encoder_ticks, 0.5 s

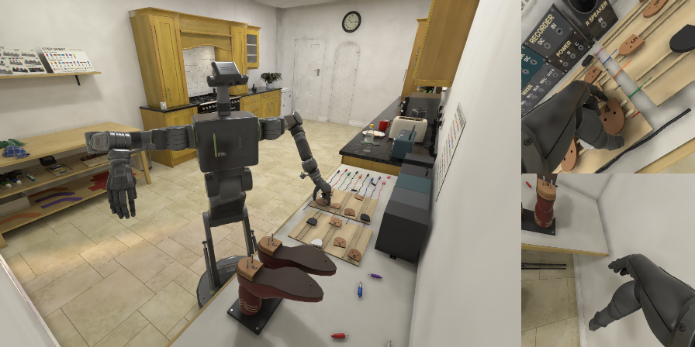R joints 98 108 -81 136 -98 70 -150, 297 -398 326, 0 0 -100, 100 1 0, 96, tips 15 -12 123, 21 106 124, 4 106 125, -13 107 122, -28 104 102. L joints 95 136 -146 122 3 -25 72, 108 507 26, 1 1 -100, -87 -49 -1, 51, tips 15 -2 125, 15 -92 126, 6 -44 74, -10 -40 66, -22 -40 59. Torso joints 396. Base. Camera 1094 -216 778, -85 30 -44, 34 94 0
3162,3273,1124,3597,936,2848,342,96,15,-12,123,21,106,124,4,106,125,-13,107,122,-28,104,102,3124,3594,391,3439,2084,1761,2869,51,15,-2,125,15,-92,126,6,-44,74,-10,-40,66,-22,-40,59,396,0,0,2048

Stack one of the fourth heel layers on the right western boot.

3161,3273,1124,3597,936,2848,342,96,15,-12,123,21,106,124,4,106,125,-13,107,122,-28,104,102,3125,3594,391,3440,2084,1760,2869,25,15,-13,125,15,-81,126,6,-43,74,-10,-40,66,-22,-40,59,396,0,0,2048
